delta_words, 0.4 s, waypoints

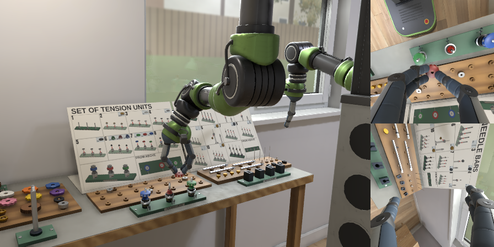R 358 167 1231, -28 72 64, -40 -69 60, 126, tips 0 -75 146, 12 74 147, -12 74 147. L -14 325 963, 8 100 4, -97 9 -21, 10, tips 0 14 145, 12 -14 147, -12 -14 147. Base. Camera 423, 0 19 98, 100 -2 0

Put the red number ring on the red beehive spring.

R right 0t500500500i500500500m500500500 L left 27 near 49 tipnear 2 tipleft 4 close 10t500492496i500507497m500508497
